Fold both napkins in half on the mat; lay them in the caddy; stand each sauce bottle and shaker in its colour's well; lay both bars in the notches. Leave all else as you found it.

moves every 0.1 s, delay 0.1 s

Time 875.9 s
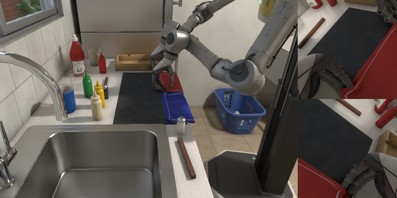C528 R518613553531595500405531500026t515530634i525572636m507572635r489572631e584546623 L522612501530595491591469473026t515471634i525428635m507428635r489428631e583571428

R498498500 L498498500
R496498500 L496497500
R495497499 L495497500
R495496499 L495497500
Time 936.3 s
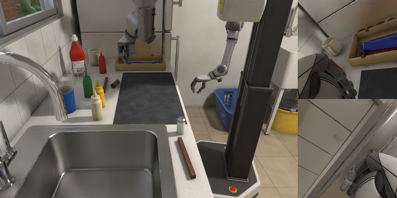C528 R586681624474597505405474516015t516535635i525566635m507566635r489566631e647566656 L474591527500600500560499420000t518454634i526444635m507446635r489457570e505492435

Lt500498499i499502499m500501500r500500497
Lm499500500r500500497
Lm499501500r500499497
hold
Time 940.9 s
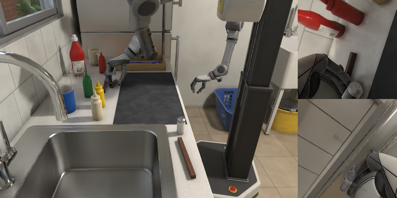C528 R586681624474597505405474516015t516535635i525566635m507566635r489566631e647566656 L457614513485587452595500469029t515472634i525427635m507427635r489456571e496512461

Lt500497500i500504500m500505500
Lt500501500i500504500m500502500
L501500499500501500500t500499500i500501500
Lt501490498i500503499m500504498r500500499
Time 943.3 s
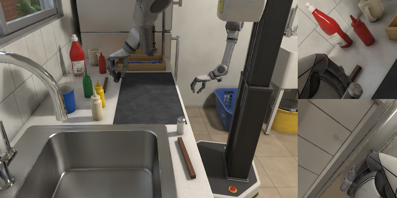C528 R586681624474597505405474516015t516535635i525566635m507566635r489566631e647566655 L462605516495600495595503469022t515469634i525431635m507431635r489454560e504507439

L505497500515500496500t501480494
L505497500515500496500t501480494
L505498501515500497500t501480494e515509483
L505498500515500497500t501480494
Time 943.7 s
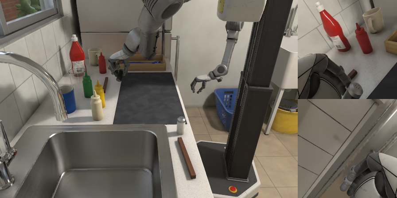C528 R586681624474597505405474516015t516535635i525566635m507566635r489566631e647566655 L464604518501598517595504470022t515469634i525431635m507431635r489454560e511510430

L505499500515500496500t501480494i499510497
L505499500515500496500t501480494
L505500501515500496500t501480494
L505500501515499496500t500480494
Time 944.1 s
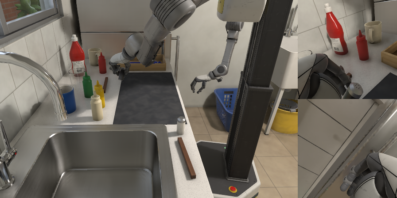C528 R586681624474597505405474516015t516535635i525566635m507566635r489566631e647566656 L466604519507592538595505471022t515469634i525431635m507431635r489454560e518515423

L505500501515499496500t500480494
L505501500515500497500t500480494
L505502501515500497500t500480494
L505502501515500496500t500480494
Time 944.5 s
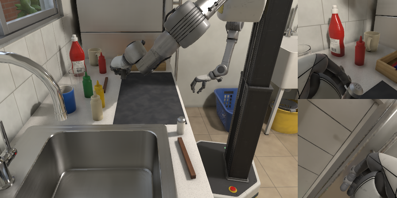C528 R586681624474597505405474516015t516535635i525566635m507566635r489566631e647566656 L468604520512581557596506472022t515469634i526431635m507431635r489454560e529527419

L506502501515500496500t500480494
L505502501514499497500t500480494
L505503502514499497500t500480494
L506504502515500496500t500480494
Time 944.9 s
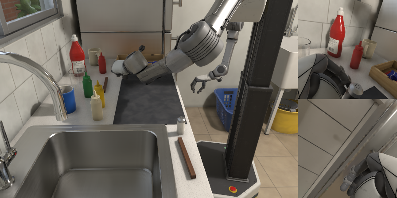C528 R586681624474597505405474516015t516535635i525566635m507566635r489566631e647566656 L470604522516566573596506474022t515469634i526431635m507431635r489454560e540540418

L506504502514500497500t500480494
L504502502511499498500t500480494
L503501501508499498500t500480494
L502500500505500499500t500480494
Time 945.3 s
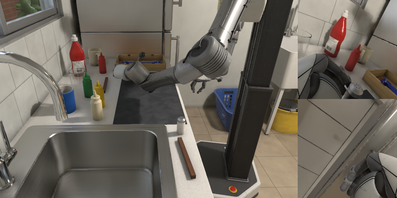C528 R586681624474597505405474516015t516535635i525566635m507566635r489566631e647566656 L472605523518551584597507475022t515469634i526431635m507431635r489454560e549552421

Lt500480494
L501499501500500500500t500480494
Lt500480494
L501500500t500480494
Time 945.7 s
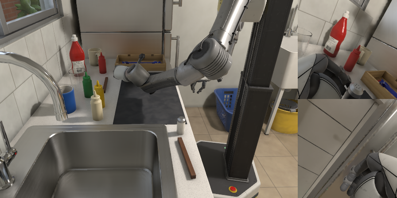C528 R586681624474597505405474516015t516535635i525566635m507566635r489566631e647566656 L473605523519548586597507475022t515469634i526431635m507431635r489454560e550553422

L501504500t500480494
L501507500t500480494
L501508499t500480494
L501507500t500480494
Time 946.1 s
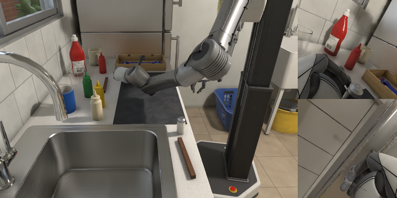C528 R586681624474597505405474516015t516535635i525566635m507566635r489566631e647566656 L473608523519548586597507475022t515469634i526431635m507431635r489454560e550555423

L501504500t500480494
L501501500t500480494m499509497
Lt500480494
Lt500480494
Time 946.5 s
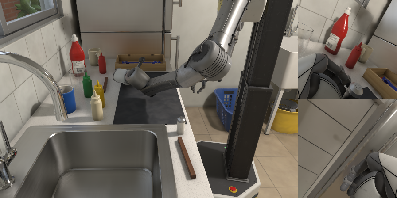C528 R586681624474597505405474516015t516535635i525566635m507566635r489566631e647566656 L473609523519548586597507475022t515469634i526431635m507431635r489454560e550556424

Lt500485496i499508498m500507498
Lt500495499i500503499m500503499
Lt500501500i500499500m500499500
hold
Lt500501500m500499500
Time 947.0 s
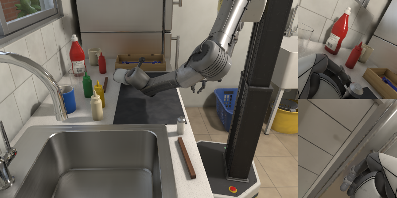C528 R586681624474597505405474516015t516535635i525566635m507566635r489566631e647566656 L472609523519548586597507475025t515470634i526429635m507430635r489454560e550556424

Li500499500m500499500
Lt500503500i500497500m500497500
Lt499506500i500493500m500493500r500501503
Lt499507500i500493500m500492500r500501506
